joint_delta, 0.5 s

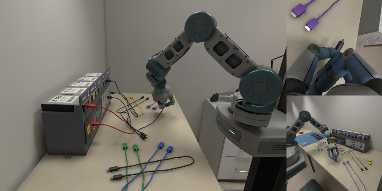R joints -57 89 43 103 45 24 154, 364 -257 61, -32 -55 -77, -87 50 0, 0, tips 0 -5 155, -23 0 95, 0 9 155, 16 0 125. Torso joints 581. Base. Camera 574 665 434, -9 -94 -33, -100 8 3

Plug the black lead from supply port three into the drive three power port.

R442526421569442405376500t500515490i499500503m500482489r504500495 B500500500
